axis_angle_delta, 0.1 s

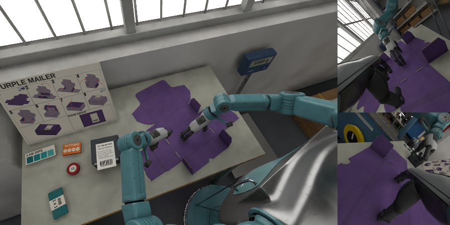R 428 -13 15, 2 2 -100, 18 98 2, 96, tips 16 -10 122, 21 106 124, 4 108 125. L 465 160 74, 1 -16 -99, -12 98 -16, 29, tips 16 -16 107, 16 -77 107, 6 -43 74. Base. Camera 194 362 881, 40 -34 -85, -58 -81 5

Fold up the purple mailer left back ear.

right position: -0.3 -0.4 -1.0; rotation: -0.72 0.68 -0.14 1.3; gripper: 8.7; thumb: 0.4 0.2 0.1; index: 0.0 0.1 0.0; middle: 0.1 -0.8 0.2
left position: 4.4 1.3 -1.8; rotation: 0.51 -0.04 0.86 3.5; gripper: 2.9; thumb: 0.0 0.0 0.0; index: 0.0 0.0 0.0; middle: 0.0 0.0 0.0
base: 0.0 0.0 0.0
